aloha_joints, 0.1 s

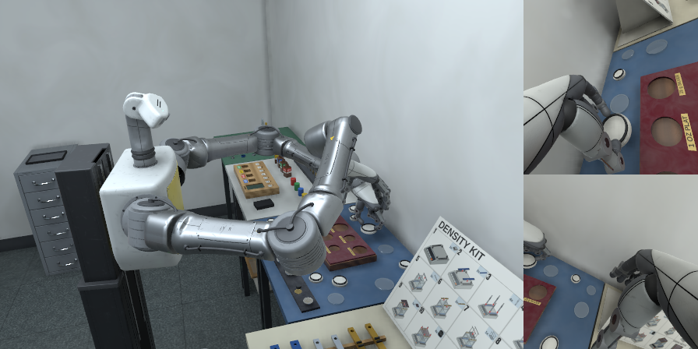R joints 83 51 -46 97 -116 96 -124, 647 -116 273, 0 0 -100, 100 0 0, 104, tips 9 -10 133, 25 112 135, 7 113 135, -11 113 131. L joints 73 48 -73 91 78 -48 12, 746 108 59, 0 0 -100, -66 75 0, 26, tips 15 -21 123, 17 -78 124, 7 -48 68, -11 -47 60. Torso joints 646. Base. Camera 335 -1167 851, 4 91 -40, 100 -7 -6
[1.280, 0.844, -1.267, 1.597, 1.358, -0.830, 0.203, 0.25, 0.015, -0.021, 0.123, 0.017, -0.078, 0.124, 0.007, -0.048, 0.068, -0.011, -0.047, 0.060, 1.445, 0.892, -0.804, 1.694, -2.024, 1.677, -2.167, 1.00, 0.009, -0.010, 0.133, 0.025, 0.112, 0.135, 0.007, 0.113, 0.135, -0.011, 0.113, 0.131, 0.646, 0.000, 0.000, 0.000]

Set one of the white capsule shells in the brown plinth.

[1.252, 0.959, -1.275, 1.781, 1.209, -0.849, 0.481, 0.11, 0.016, -0.030, 0.121, 0.018, -0.070, 0.121, 0.007, -0.048, 0.068, -0.011, -0.047, 0.060, 1.446, 0.892, -0.804, 1.693, -2.024, 1.677, -2.168, 1.00, 0.009, -0.010, 0.133, 0.025, 0.112, 0.135, 0.007, 0.113, 0.135, -0.011, 0.113, 0.131, 0.645, 0.000, 0.000, 0.000]
